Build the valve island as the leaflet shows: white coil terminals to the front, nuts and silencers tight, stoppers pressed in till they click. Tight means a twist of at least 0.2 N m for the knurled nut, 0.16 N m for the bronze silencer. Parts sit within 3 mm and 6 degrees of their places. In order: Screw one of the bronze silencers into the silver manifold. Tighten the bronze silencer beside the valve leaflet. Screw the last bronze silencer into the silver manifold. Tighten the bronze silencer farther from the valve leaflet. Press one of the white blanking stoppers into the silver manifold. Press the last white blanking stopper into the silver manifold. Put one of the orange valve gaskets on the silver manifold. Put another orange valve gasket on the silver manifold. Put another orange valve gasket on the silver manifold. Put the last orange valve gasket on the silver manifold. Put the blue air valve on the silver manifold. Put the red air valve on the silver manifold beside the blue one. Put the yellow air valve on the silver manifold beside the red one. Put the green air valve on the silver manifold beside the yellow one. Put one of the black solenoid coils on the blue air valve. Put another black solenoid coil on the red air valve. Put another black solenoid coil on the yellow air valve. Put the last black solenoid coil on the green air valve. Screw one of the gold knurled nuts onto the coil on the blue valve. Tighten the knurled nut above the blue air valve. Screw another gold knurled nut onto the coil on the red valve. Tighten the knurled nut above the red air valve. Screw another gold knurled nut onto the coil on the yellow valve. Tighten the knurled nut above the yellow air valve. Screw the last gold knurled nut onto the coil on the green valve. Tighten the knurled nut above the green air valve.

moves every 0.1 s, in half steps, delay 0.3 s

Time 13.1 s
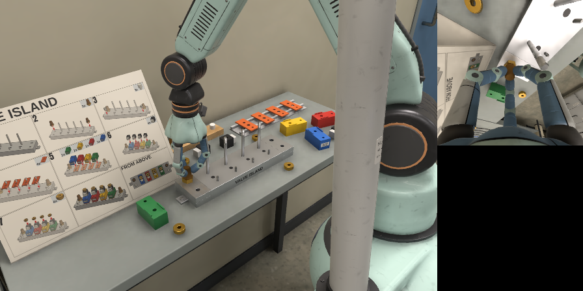C533 R476628428496600498562501421014t500485646i512507646m486507646e529498407

R502500501506608496500
R502500501505612502500
R502500501505616502500
R502500501505616502500
R502500501505616502500i490496496m509492495
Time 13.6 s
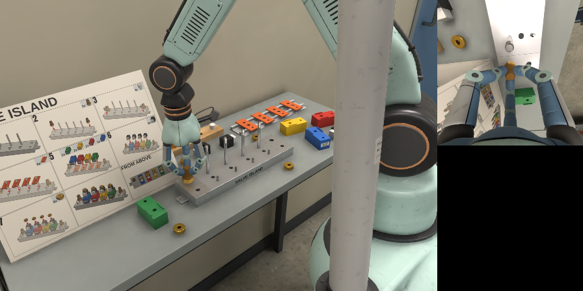C533 R476628428504600503482504402014t500485646i513507646m487508646e526499406

R502500501505616504500
R502500501505614504500
R504502502505616504500
R502502501505616504500
R502500501505618502500
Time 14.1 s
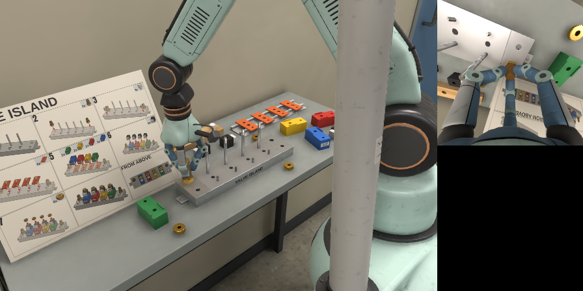C533 R476628428505600503404505472014t500486646i513507647m487508646e526499406

R501500503505616502500
R501502503505616504500
R504502502505618504500
R504500502505616502500i489497495
R502502501505614502500
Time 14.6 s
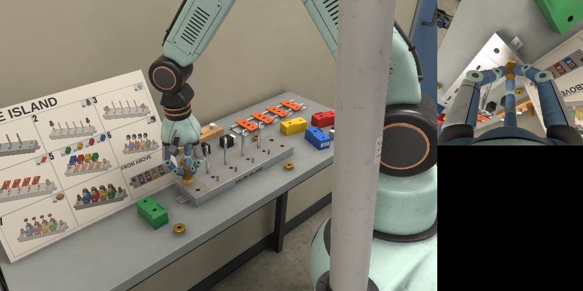C533 R475628428504600503433501574014t500485646i514507647m487508646e526499406

R502502501505614502500
R504500502505616502500
R504502502505616504500
R502502501505614504500
R502500501505614502500
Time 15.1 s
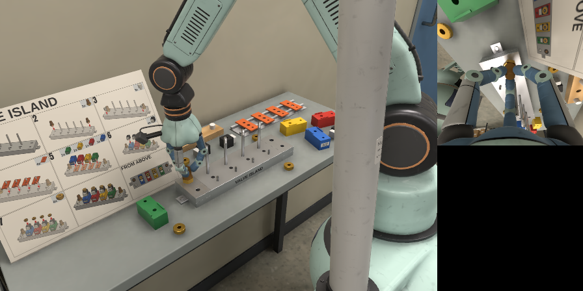C533 R475628428505600503536495593014t500485646i513507646m487507646e526499406

R502502501505612502500
R502502501504596502500
R504502502504576502500t500506497i492498496m507495496
R502502501502544501500t500502499i497499499m502498499
R502500501500518500500t500499500i501500500m500501500
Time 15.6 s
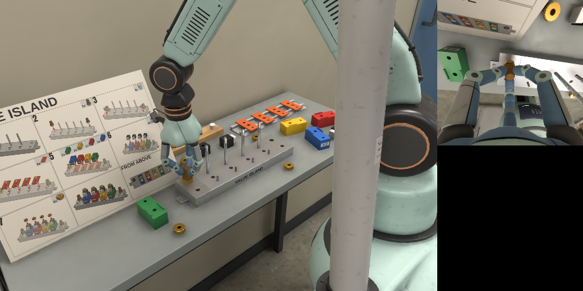C533 R475628428504600503599495516013t500485646i513507646m487507646e526499406

Rt500497500i503502500m498502500
R502502501t500496500i504503500m497502500
hold
Ri502501500
R500498500500496500500i502501500m498501500
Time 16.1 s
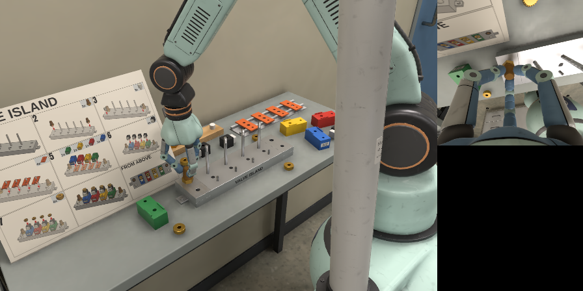C533 R476628428505600503600496495020t500481646i515508646m485508646e526499406

R500488500500472500500m499502500
R500478500498444499500i501501500m499502500
R500484500497420497500t500499500
R498494499495400496500
R498500499495394498500
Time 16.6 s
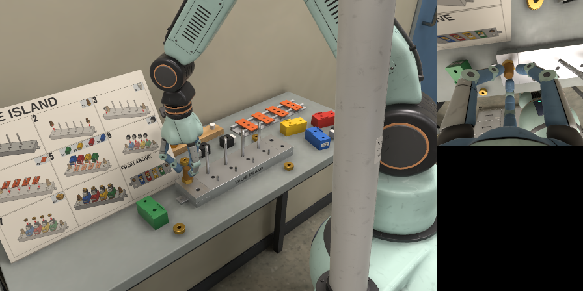C533 R476626428504600503598495517025t500480646i518510646m482510646e528498406

R500500500495390498500
R502500501495390498500
R500500500495394498500
R500500500495394496500
R500500500495392496500
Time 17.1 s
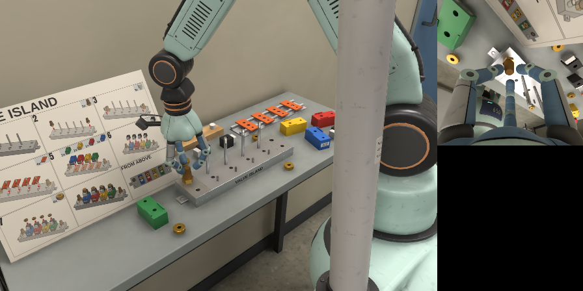C533 R476625428504600503539496592026t500479646i518510646m482511646e528498405

R500500500495392498500
R500500500495392498500
R500500500495392498500
R500500500495392498500
R500500500495394496500
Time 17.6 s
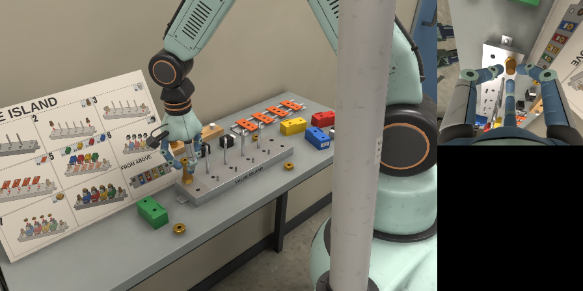C533 R476625428505600503441500581026t500479646i518510646m482511646e528498405

R500500500497392497500
R500500500495390498500
R500500500495392498500
R500500500495394498500
R500504500495396496500
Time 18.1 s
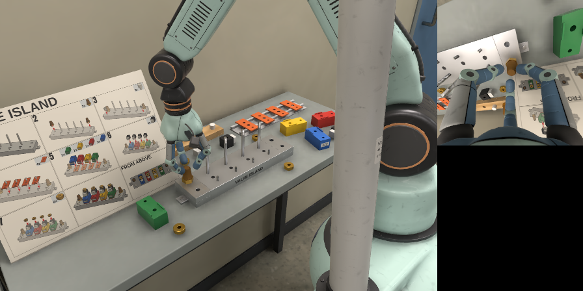C533 R476625428505600503401505490026t500479646i518510646m482511646e528498405

R500514500497408497500
R500520500498430499500t500504500i496498500m503498500
R500516500498458499500
R500506500500484500500i496498500m503498500
R500500500500496500500t500504500i496498500m504498500
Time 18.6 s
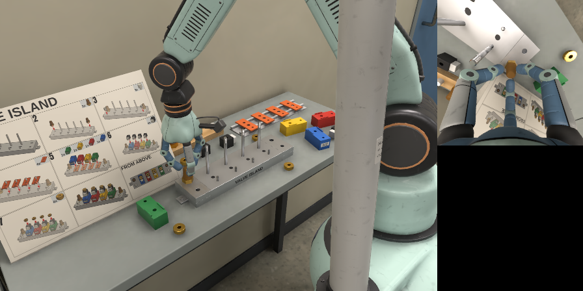C533 R476628428505600503445505417025t500480646i518510646m482510646e526499406

Rt500503501i496498500m499500500
Rt500504501i499500500
Rt500504501
R500500500500506500500t500502499i496498498m503499499
R500500500502528501500t500505497i491494496m508495497
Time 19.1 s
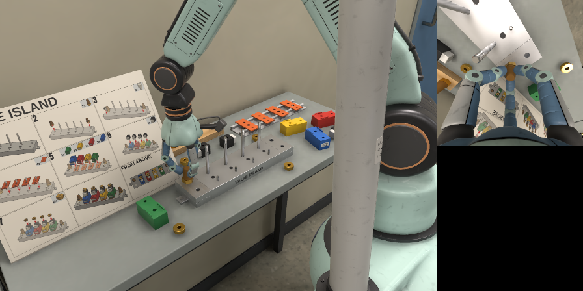C533 R476628428505600503451505413017t500485647i514508647m484509647e526499406

R500500500504554502500t500507496i488492494m511494495
R500500500504580502500t500507496i489494494
R500500500503600503500m508494496
R499500502505608504500i488495494m509493495
R499500502505610504500t500508496i486494493m509493495
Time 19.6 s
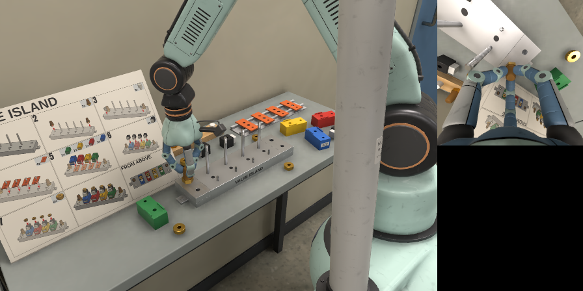C533 R476628428505600503422506438014t500487646i513507647m486509646e526499406

R499500502505608502500t500509495i484493492m510492494
R501500503505606502500t500510495m511492494
R501500503505608504500i484494492
R501500503505610504500
R501500503505610502500m510492494
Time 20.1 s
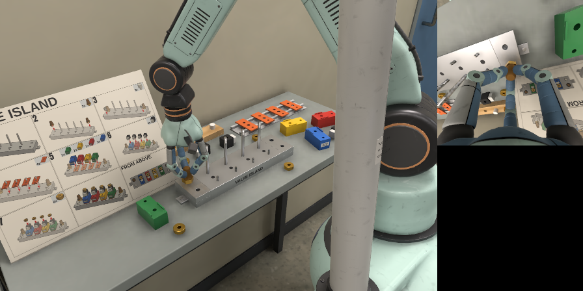C533 R476628428505600503406504535014t500487646i514506647m486509646e526499406

R500500504505608502500
R502500505505608502500
R503500503505606502500
R503500503505610502500i483495492m510492494
R503500503505610502500
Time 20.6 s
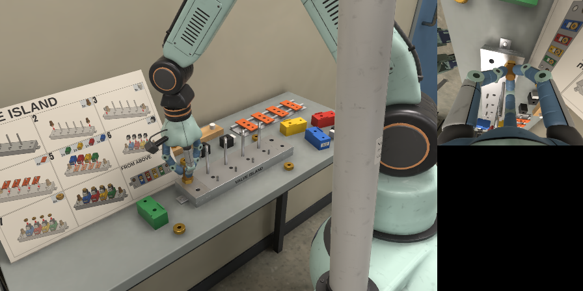C533 R475628428504600503482498598014t500486646i514506647m487508646e526499406

R505500502505608502500
R505500502505608502500
R505500502505608502500
R505500502504604502500
R504500500504592502500
